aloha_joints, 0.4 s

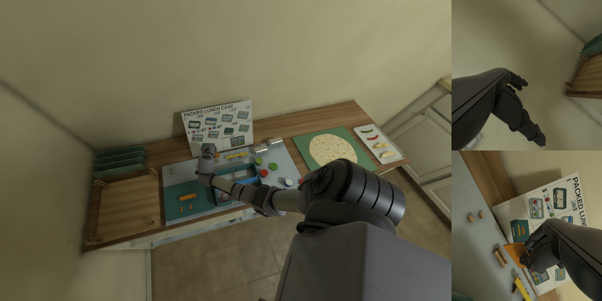R joints 10 6 63 -45 -59 46, 474 -445 99, -23 -41 -88, 82 -58 6, 0, tips 15 38 124, 21 53 125, 5 52 124, -12 41 57, -27 39 53. L joints -32 7 139 153 41 -159, 386 238 296, 52 30 -80, -83 -7 -56, 96, tips 15 12 123, 26 -105 124, 5 -106 125, -16 -106 122, -40 -102 103. Torso joints 795. Base. Camera 191 -60 953, 23 -45 -86, -89 -46 0
[-0.550, 0.131, 2.419, 2.665, 0.719, -2.768, 1.00, 0.015, 0.012, 0.123, 0.026, -0.105, 0.124, 0.005, -0.106, 0.125, -0.016, -0.106, 0.122, -0.040, -0.102, 0.103, 0.169, 0.100, 1.100, -0.785, -1.023, 0.803, 0.00, 0.015, 0.038, 0.124, 0.021, 0.053, 0.125, 0.005, 0.052, 0.124, -0.012, 0.041, 0.057, -0.027, 0.039, 0.053, 0.795, 0.000, 0.000, 0.000]

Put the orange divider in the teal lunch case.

[-0.551, 0.129, 2.419, 2.663, 0.717, -2.769, 1.00, 0.015, 0.012, 0.123, 0.026, -0.105, 0.124, 0.005, -0.106, 0.125, -0.016, -0.106, 0.122, -0.040, -0.102, 0.103, -0.006, 0.156, 1.471, -0.570, -0.957, 0.408, 0.00, 0.017, 0.057, 0.116, 0.020, 0.042, 0.120, 0.005, 0.045, 0.120, -0.012, 0.042, 0.055, -0.027, 0.039, 0.052, 0.795, 0.000, 0.000, 0.000]
